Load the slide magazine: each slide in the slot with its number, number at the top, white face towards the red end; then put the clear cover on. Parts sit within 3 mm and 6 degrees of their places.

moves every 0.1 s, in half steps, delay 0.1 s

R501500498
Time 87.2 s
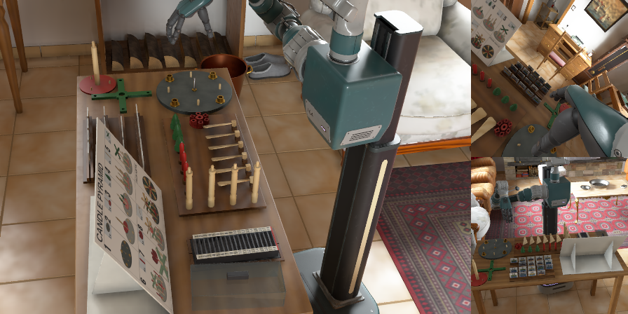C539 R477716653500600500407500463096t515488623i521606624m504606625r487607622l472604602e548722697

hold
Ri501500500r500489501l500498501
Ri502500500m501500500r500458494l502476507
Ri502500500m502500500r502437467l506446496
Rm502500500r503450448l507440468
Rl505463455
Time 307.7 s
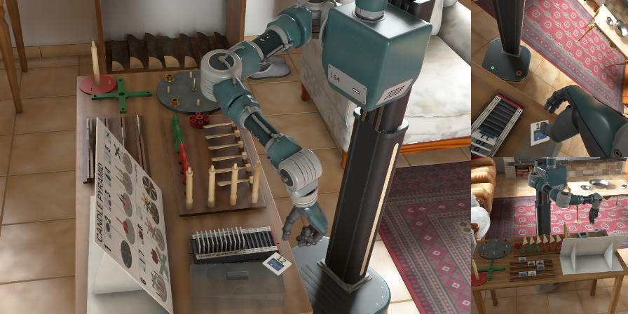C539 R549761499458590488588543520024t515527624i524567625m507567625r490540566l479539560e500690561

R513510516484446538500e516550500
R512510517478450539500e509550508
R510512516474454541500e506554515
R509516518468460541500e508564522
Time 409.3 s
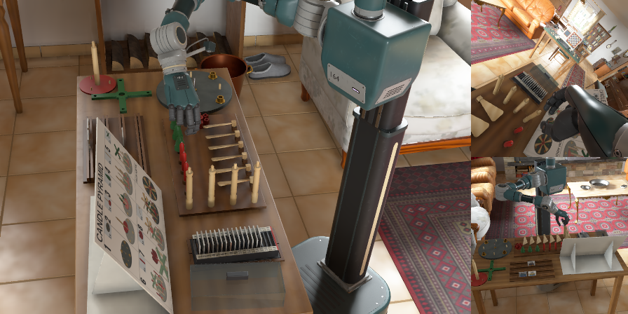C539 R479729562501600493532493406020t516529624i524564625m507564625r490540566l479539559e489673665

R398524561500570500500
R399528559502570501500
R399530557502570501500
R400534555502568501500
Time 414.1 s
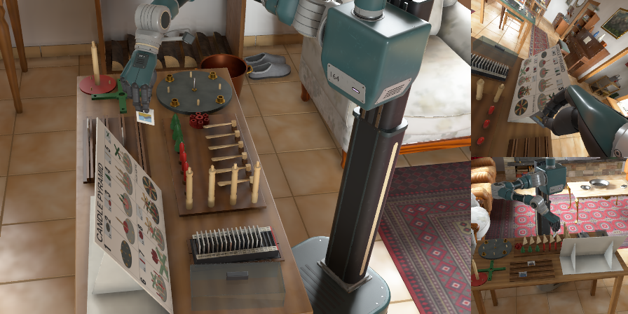C539 R456723569499600494483494402000t515539624i523554625m506552626r490542556l478541551e494673671

R599480431498432499500e467492449
R599486431500432500500e463490435
R597492430501432498500e460490426
R597496430501432498500e461492416
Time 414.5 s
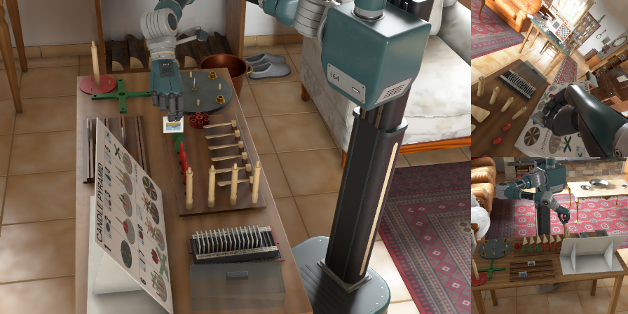C539 R476719556501600494532494405000t515539624i524554625m506552625r489543556l478542551e487670661

R597500430500432497500e463498410
R599506431500434500500e466504400
R597510432500434500500e471506391
R597518432500432500500e477512380
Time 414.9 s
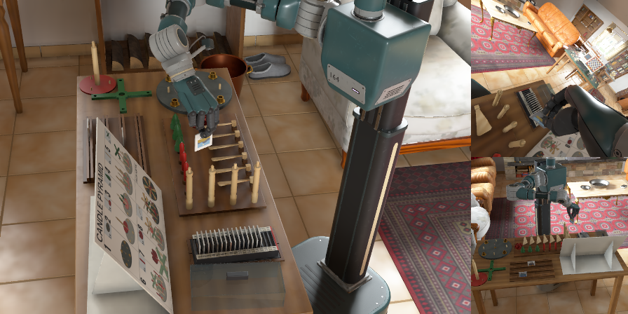C539 R495719542504600496573494432000t515539624i524554625m506552625r489543556l478542551e479669642

R596528431500432500500e486516369
R594540433500434500500e496522367
R592550436500438500500e506530370
R587566442500442500500e516540373
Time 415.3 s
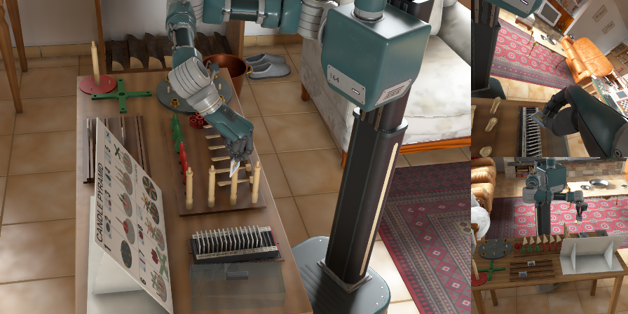C539 R515726528506600498596494474000t515539624i524554625m506552625r489543556l478542551e476672615

R577580447500448500500e526548384
R563594459500458500500e530558401
R548602470500468500500e531560422
R530596483500480500500e524552452
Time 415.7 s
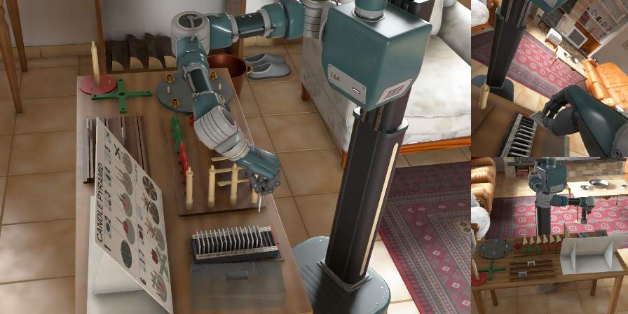C539 R529744518507600501599493508000t515539624i524554625m506552625r489543556l478542551e481681591

R516578490499490502500
R508554496499496502500
R506534499
R503516500
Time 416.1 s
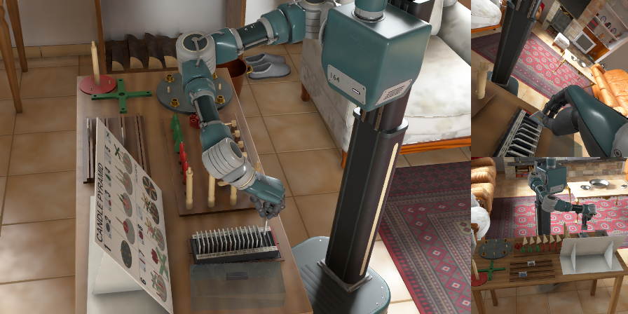C539 R532758516507600501599493516000t515539624i524554625m506552625r489543556l478542551e485691583

R503506500
hold
hold
R503500500
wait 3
R503500500500490500500
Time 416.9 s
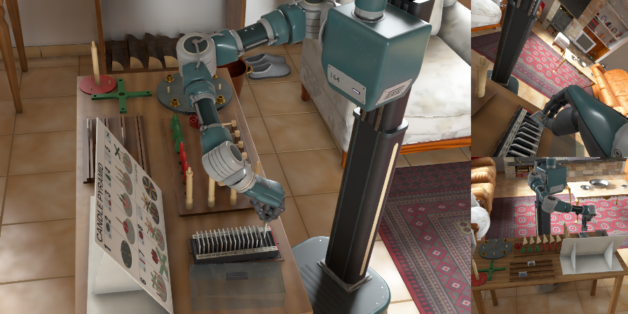C539 R532760516506600501599493515000t515539624i524554625m506552625r489543556l478542551e485692583

R502502501500482500500t499508497m500496498
R504502501500480500500
R503504503502480501500
R503512503
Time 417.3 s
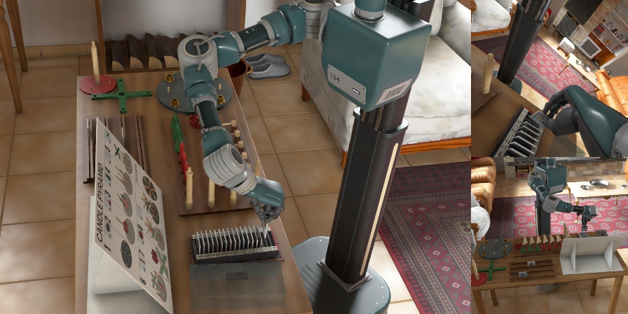C539 R532760516507600501597493525000t514539624i524554625m506552625r489543556l478542551e486693581

R502522501e506510492
R502530501500500500500e506512492
R503530500
R503530500
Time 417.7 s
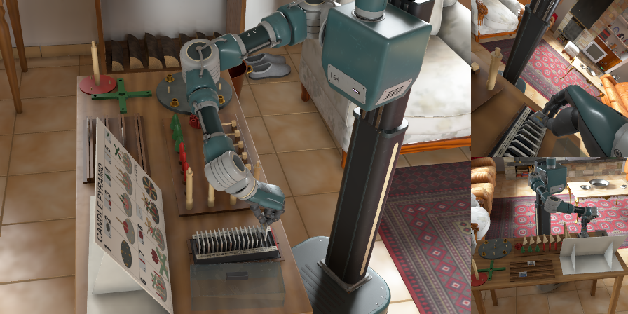C539 R532764516506600502595493530000t514539624i524554625m506552625r489543556l478542551e488694579

R503528500
R503522500
R503516500
hold
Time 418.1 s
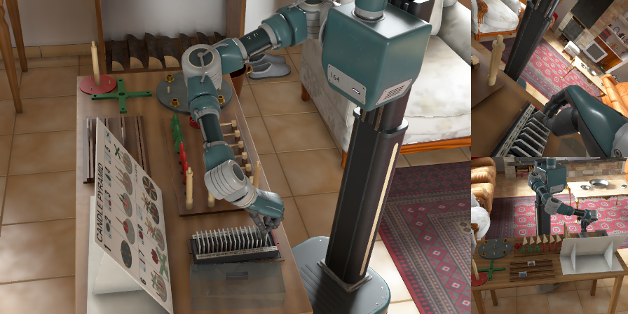C539 R533770516507600502595493530000t514539624i524554625m506552625r489543556l478542551e489698578

hold
hold
R503500500t499504499i500498500m500498499
R503502500t501500500i500499500m500499500
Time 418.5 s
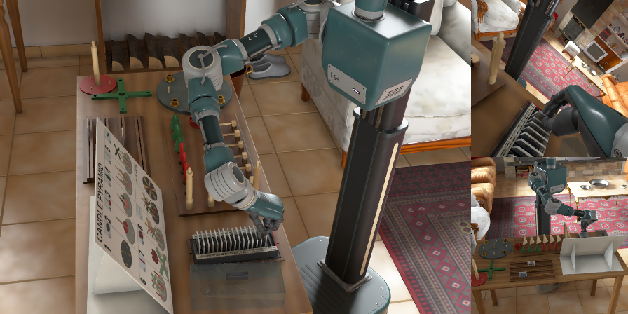C539 R533771516506600502595493530000t514539624i524554625m506552625r489543556l478542551e489698578

Rt500499500i500501500m500501500
Rt500499500i500502500m500502500
R502498501t500498500i500503500m500503500
R502494501t500497500i500503500m500503500
